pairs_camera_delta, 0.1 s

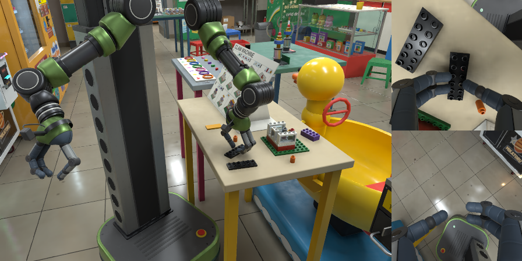R -352 119 711, -6 100 5, -95 -7 30, 30, tips 0 -24 130, 12 23 131, -12 23 131. L 145 68 1011, 3 89 46, -68 -32 66, 18, tips 0 18 129, 12 -17 130, -12 -17 130. Base. Camera 542, -3 -89 -46

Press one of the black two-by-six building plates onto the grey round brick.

R: position x=+0 y=+0 z=+0 grip=+1 thumb thumb_x=+0 thumb_y=+0 thumb_z=+0 index index_x=+0 index_y=+0 index_z=+0 middle middle_x=+0 middle_y=+0 middle_z=+0 | L: position x=+1 y=+2 z=+1 rotation rx=-0.1 ry=+0.0 rz=+0.0 grip=-1 thumb thumb_x=+0 thumb_y=+0 thumb_z=+0 index index_x=+0 index_y=+0 index_z=+0 middle middle_x=+0 middle_y=+0 middle_z=+0 | base forward=+0 left=+0 turn_left=+0.0
